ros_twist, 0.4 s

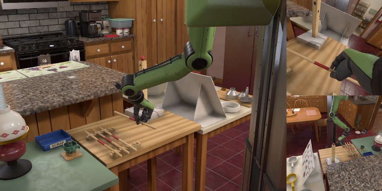R 293 -495 91, 21 -9 -97, -71 -70 -9, 5, tips 15 37 124, 24 58 125, 7 57 125, -10 38 58. Base. Camera 166 660 602, 9 -94 -32, -100 -8 -3

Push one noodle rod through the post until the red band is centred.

twist: {linear: {x: -0.205, y: -0.123, z: 0.123}, angular: {x: -0.39, y: 0.33, z: 0.05}}
gripper: {position: 0.000}
thumb: {thumb_x: 0.000, thumb_y: 0.000, thumb_z: 0.000}
index: {index_x: 0.000, index_y: 0.000, index_z: 0.000}
middle: {middle_x: 0.000, middle_y: 0.000, middle_z: 0.000}
ring: {ring_x: 0.000, ring_y: 0.000, ring_z: 0.000}
cmd_vel: {linear: {x: 0.000, y: 0.000}, angular: {z: 0.000}}
